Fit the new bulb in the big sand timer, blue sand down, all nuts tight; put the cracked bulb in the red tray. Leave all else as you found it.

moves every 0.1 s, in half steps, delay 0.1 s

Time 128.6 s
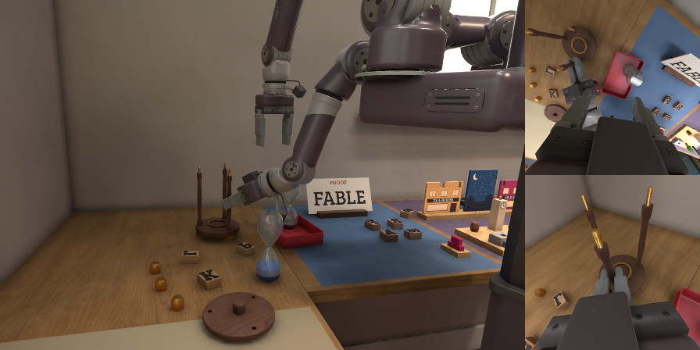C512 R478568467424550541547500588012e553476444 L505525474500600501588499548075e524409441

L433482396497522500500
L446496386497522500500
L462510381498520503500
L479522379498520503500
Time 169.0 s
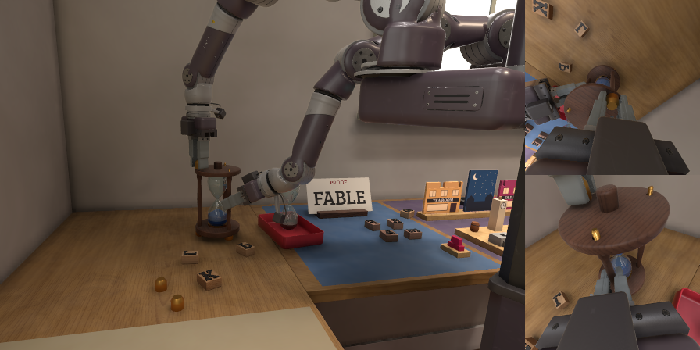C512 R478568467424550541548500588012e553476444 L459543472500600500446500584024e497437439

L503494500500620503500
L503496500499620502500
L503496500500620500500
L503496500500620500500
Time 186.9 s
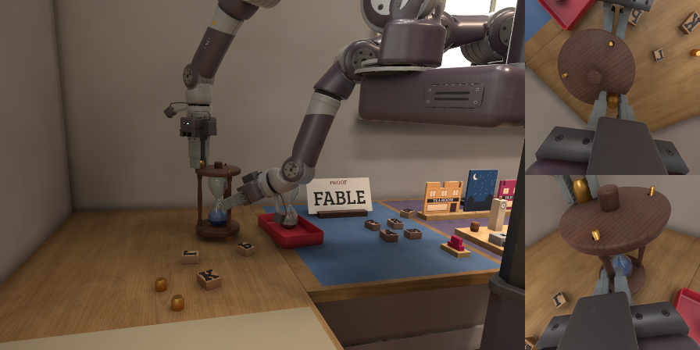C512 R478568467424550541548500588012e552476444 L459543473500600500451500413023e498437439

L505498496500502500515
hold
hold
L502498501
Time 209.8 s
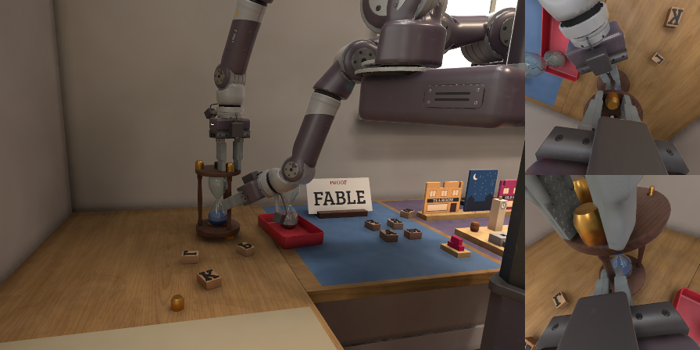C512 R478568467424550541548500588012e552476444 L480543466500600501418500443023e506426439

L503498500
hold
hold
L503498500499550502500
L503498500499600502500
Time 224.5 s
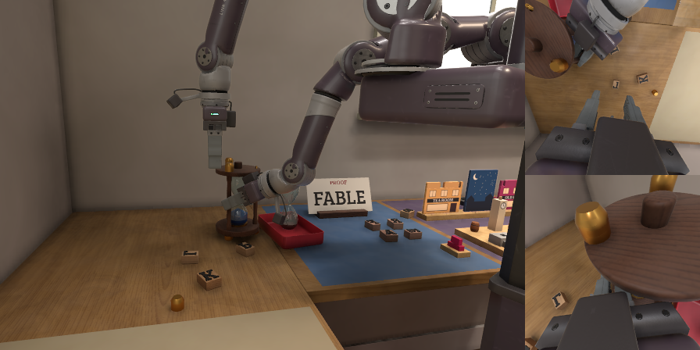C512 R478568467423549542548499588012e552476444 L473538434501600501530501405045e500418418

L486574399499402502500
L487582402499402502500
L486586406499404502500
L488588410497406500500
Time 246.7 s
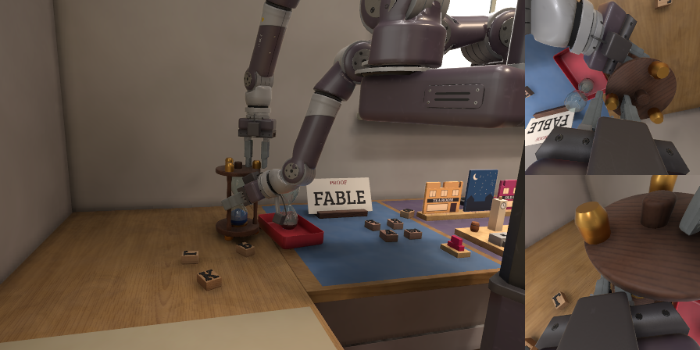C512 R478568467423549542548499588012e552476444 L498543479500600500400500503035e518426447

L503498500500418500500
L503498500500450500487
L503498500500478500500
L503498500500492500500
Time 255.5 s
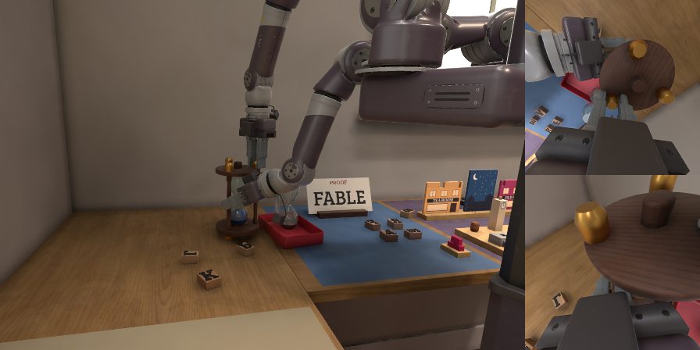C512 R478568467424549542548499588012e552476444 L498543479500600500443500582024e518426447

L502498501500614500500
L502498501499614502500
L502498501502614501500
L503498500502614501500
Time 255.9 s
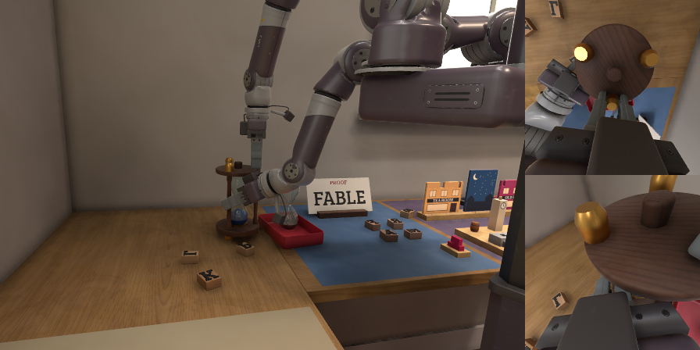C512 R478568467424549542548499588012e552476444 L498543479500600500523500597024e518427447

L503498500502612501500
L503498500499614502500
L503498500500614503500
L503498500502614501500
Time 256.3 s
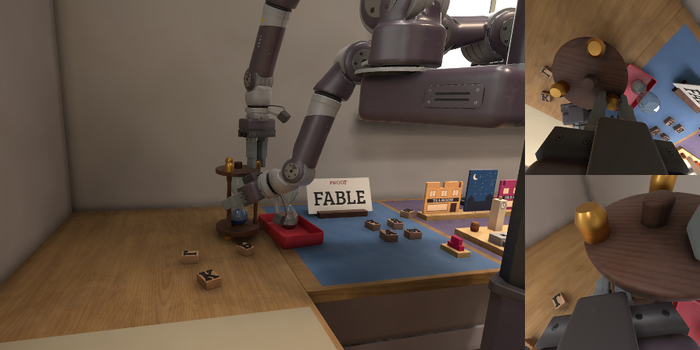C512 R478568467424549542548499588012e552476444 L498543479500600500588500547024e518427447

L504498498500612500500
L503500500499612502500
L503500500499612502500
L502500497499614502500
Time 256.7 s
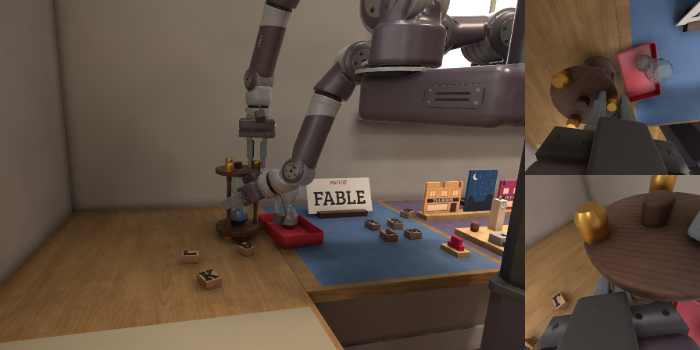C512 R478568467424549542548499588012e552476444 L498543479500600500594500467024e518427447

L501500498500614500500
L501500498500614503500
L500498500500614503500
L502498501499608502500
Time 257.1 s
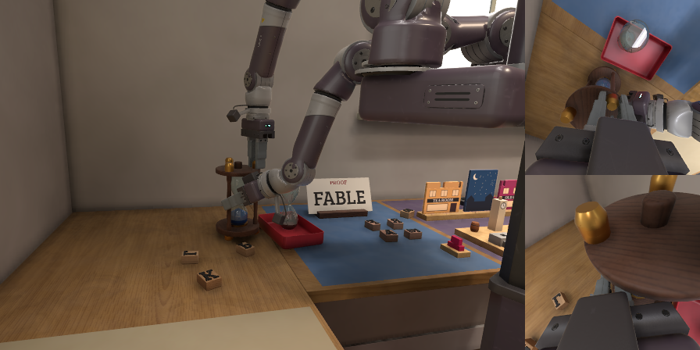C512 R478568467424549542548499588012e552476444 L498543479500600500538500408024e518427447

L502498501500582500500
L502498501502548501504
L502498501502524501506
L503498500502508501504
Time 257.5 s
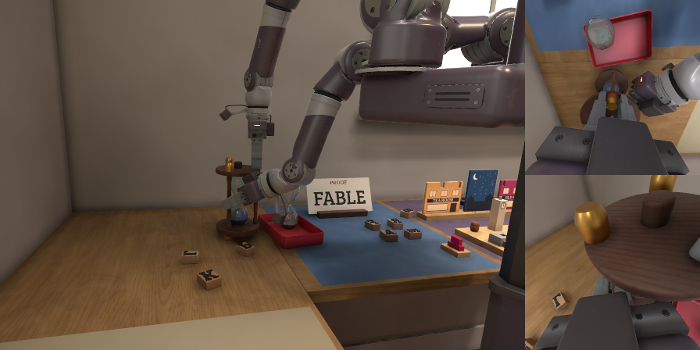C512 R478568467424549542548499588012e552476444 L498543479500600500497500400024e518427447

hold
hold
hold
L502498501500508500500
L502498501500544500500
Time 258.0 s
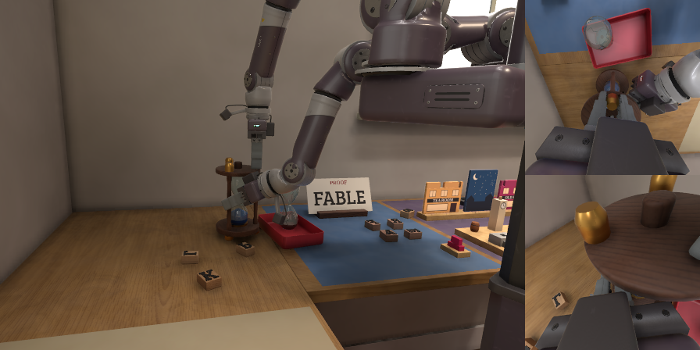C512 R478568467424549542548499588012e552476444 L498543479500600500496500400023e518427447

L503498500502580501500
L503498500502576501500
L503498500500550500500
L504498501500526500500
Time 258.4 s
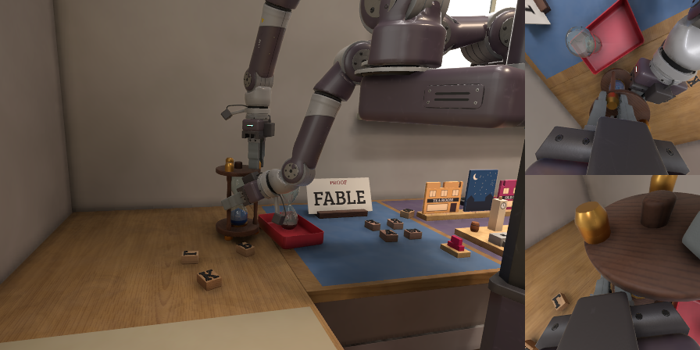C512 R478568467424548543549500587012e552477443 L498543479500600500455500411024e518427447

hold
L504498501502506501500
hold
hold
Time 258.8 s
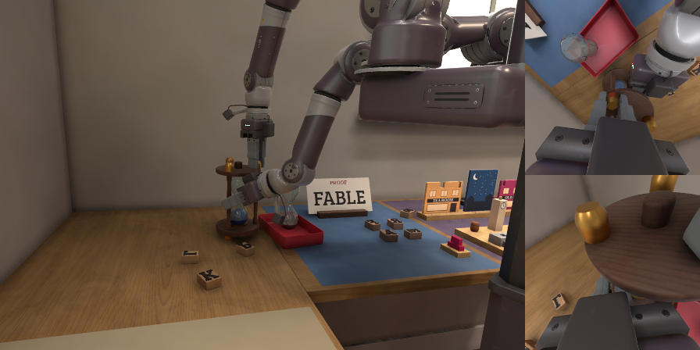C512 R478568467424548543549500587012e552476444 L498543479500600500448500414023e518427447

L503498500500522500500
L503498500500540500500
L503498500500540500500
L503498500502530501500
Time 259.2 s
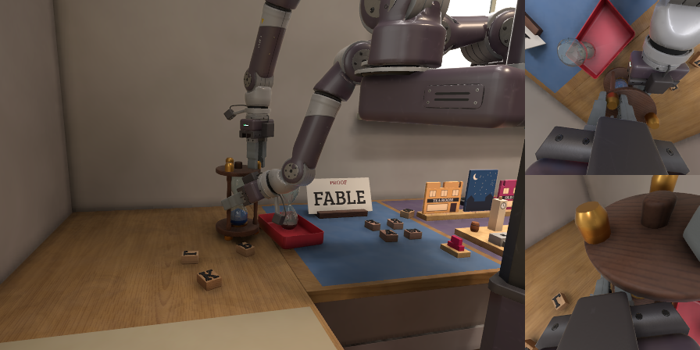C512 R478568467424548543548499587012e552477444 L498543479500600500434500424024e518427447

hold
hold
L504498501500504500500
hold
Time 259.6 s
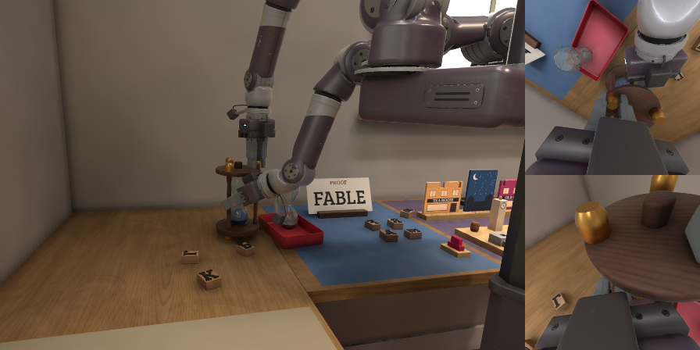C512 R478568467424548543548499588012e552477444 L498543479500600500428500431024e518427447

hold
hold
L502496501500498500500
L499496504500494500500
L496496509500486500500
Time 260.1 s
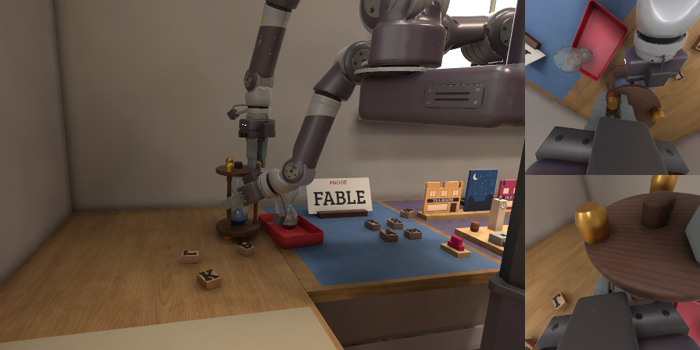C512 R478568467423549542547499588012e552476444 L498543479500600500428500430024e518427447

L490498513500480500500
L484498518502470501500
L476500525502462501500
L468502529500454503500
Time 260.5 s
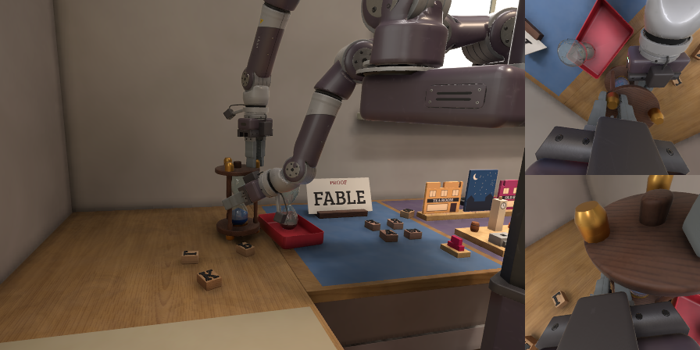C512 R478568467423549541547499588012e552476445 L496542481502600499440501420024e516429448

L460504530502448504500
L452506527504442505500
L447508523504440505500
L445510516502442504500
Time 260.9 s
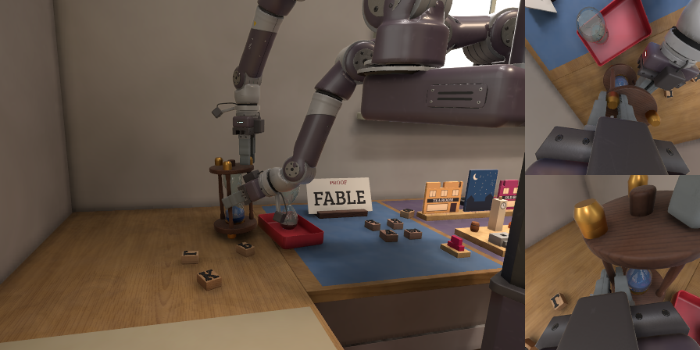C512 R478567468423548542547498588013e552476445 L489541486502600499475500403024e513432449

L444514511501444506500
L445516506502450507500
L452518504504460508500
L457520500504468508500
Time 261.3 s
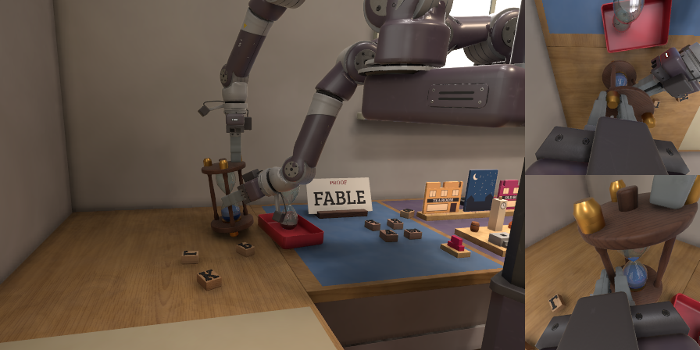C512 R478566469423546544547495588013e552477444 L482540488504600499512498401024e509436448

L463520499503474510500
L468522499503480510500
L472522497504486511500
L477524497
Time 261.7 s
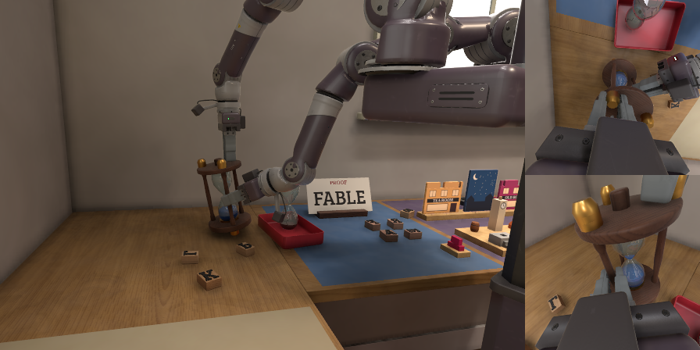C512 R478566469422545544547494588013e552477444 L478540488504600498527497404024e507437448

L478524499
hold
L480524500504496508500
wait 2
R508518489 L487524500
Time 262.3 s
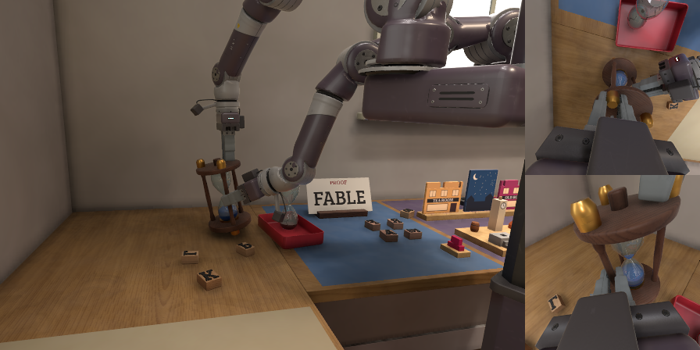C512 R478566469423546544547494588014e552477444 L478540488504600499528498404023e507437448

R510516490 L492524501
R512516491 L498522503
R513516492 L502522504
R513514492 L508520503
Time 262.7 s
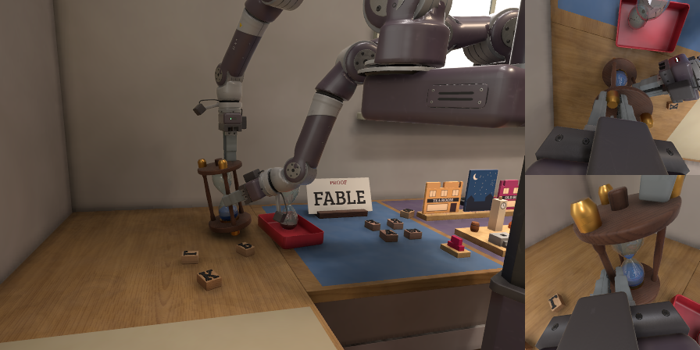C512 R479566469422545543546495589013e552476445 L480540488502600498528498404024e509436448

R512514494 L508518503
R512512494 L509514504
R511510496 L510512503
R511508496 L510510503
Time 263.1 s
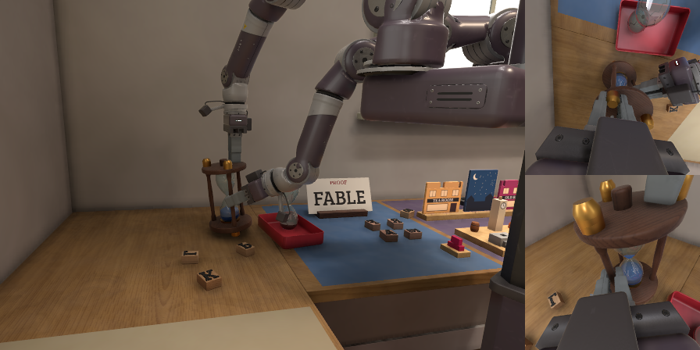C512 R480567469422547542546497589013e552475445 L483541489501600499528499404023e511435449

L509506502
R508506496 L504504501
hold
hold
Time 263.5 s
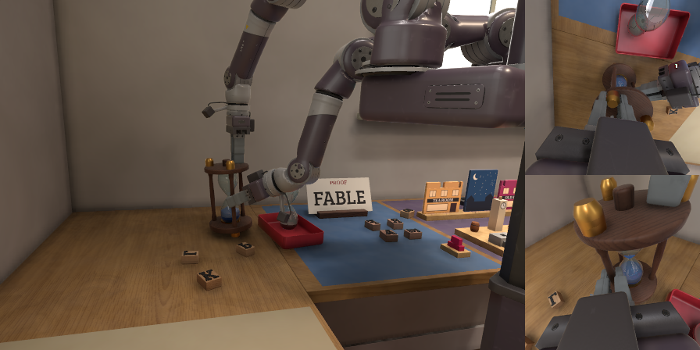C512 R481567469422547542547498588012e552475445 L484542489501600499529499404023e512435449

R508506496 L506504499
R510506497 L512504501
R512508497 L516504502
R512508497 L516504502
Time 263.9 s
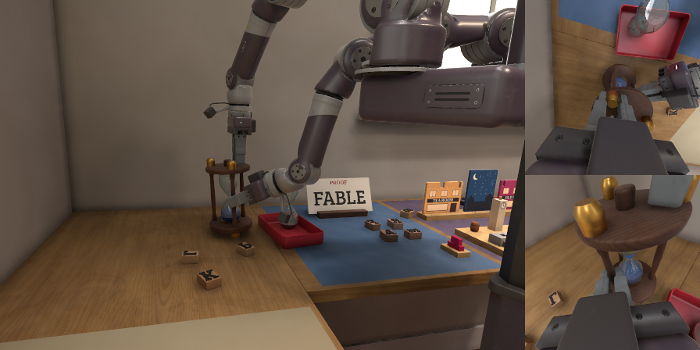C512 R481567469422547542547499588012e552475445 L486542490500600500529500404023e513434450

R511506498 L516504502
R511506498 L515502504500498500512
hold
hold
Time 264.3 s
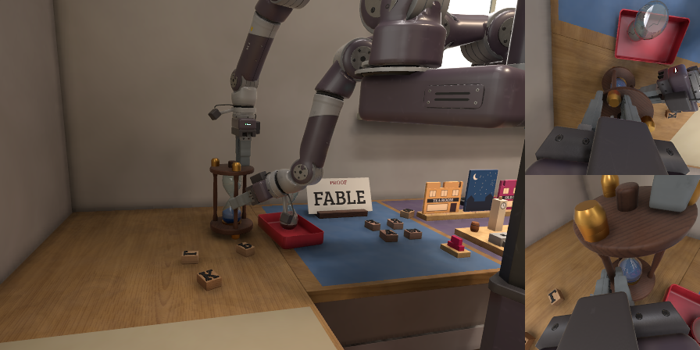C512 R483568469423548541547500588012e552475446 L488543490500600500530500405035e514434450

hold
hold
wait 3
L507498498
L510498497
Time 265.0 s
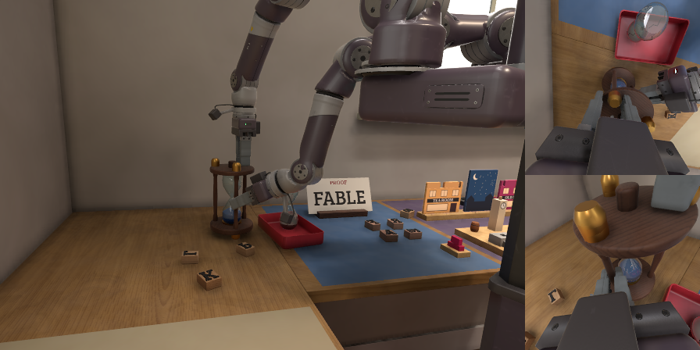C512 R483568469423549541547500588012e552474446 L488543490500600500530500405035e514434450

L510498500
L510498500500500500485
hold
hold
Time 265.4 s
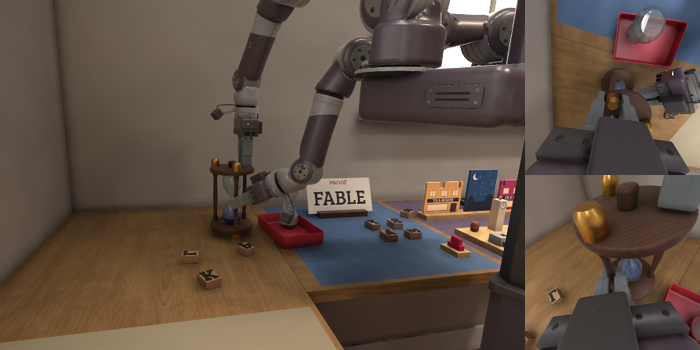C512 R483568469423549541547500588012e552474446 L490543490500600500530500405023e515434450

L503498500500500500495
L503498500500504500500
L503498500500526500500
L503498500500552500500
L503498500502566501500
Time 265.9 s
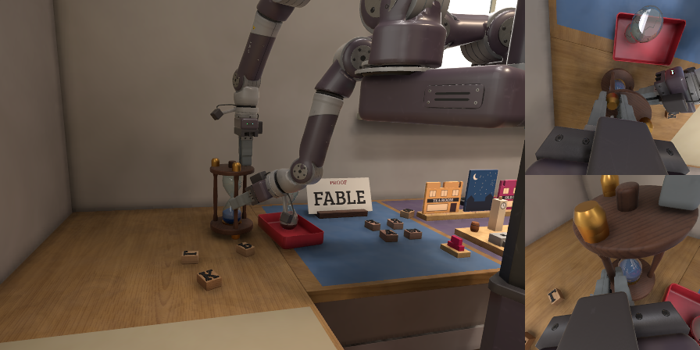C512 R483568469423549542548500588012e552474445 L490543490500600500519500402024e515434451

R504500501 L502498501502566501500
L502498501502554501500
L504498501502542501500
L503498500502524501500
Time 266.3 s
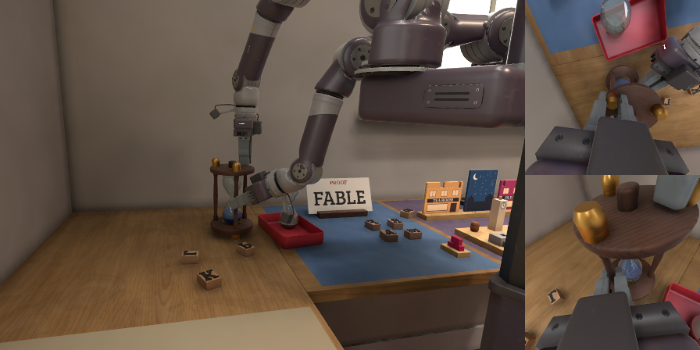C512 R483568469424549542548500588012e552474445 L490543490500600500477500403024e515434450

hold
hold
hold
hold
L503498500500522500500
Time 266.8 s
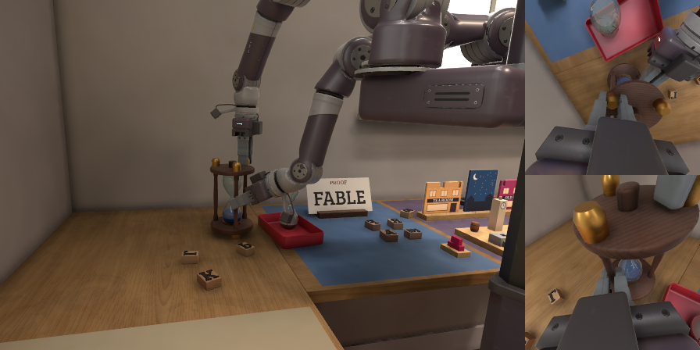C512 R483568469424549542548500588012e552474445 L490543490500600500471501404023e515433450

L503498500500540500500
L503498500500540500500
L503498500499530502500
L503498500499518502500
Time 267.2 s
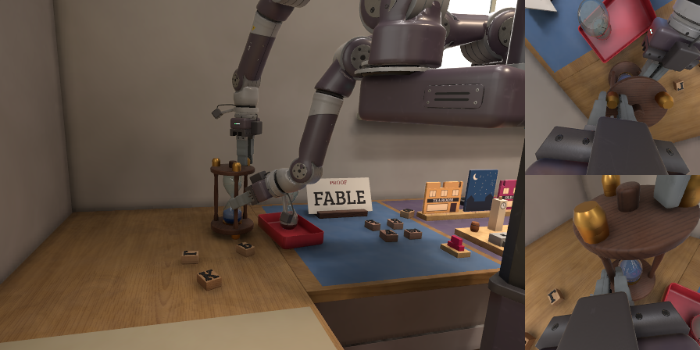C512 R483568469424549542548500588012e552474445 L490543490501600500452501412024e515434451

hold
hold
hold
hold
L502498497500502500519
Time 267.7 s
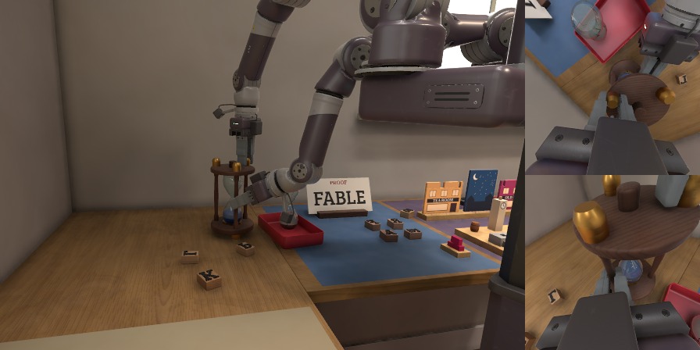C512 R483568469424549542548500588012e552474445 L490543490500600500448500415023e515434451

hold
hold
hold
L503494502
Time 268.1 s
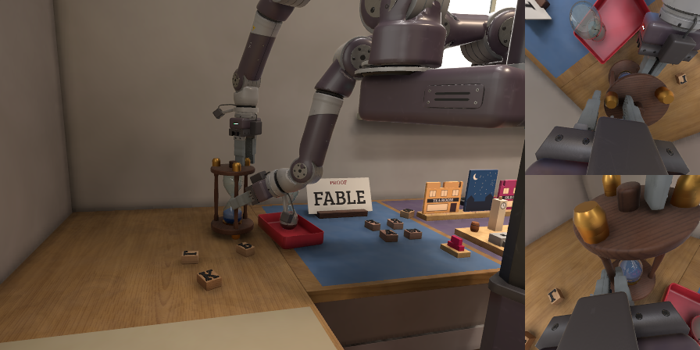C512 R483568469424549541548500588012e552474446 L490543490500600500447500415042e515434450

L504484501
L502464497
L503444492500498500500
L505430476500494500538
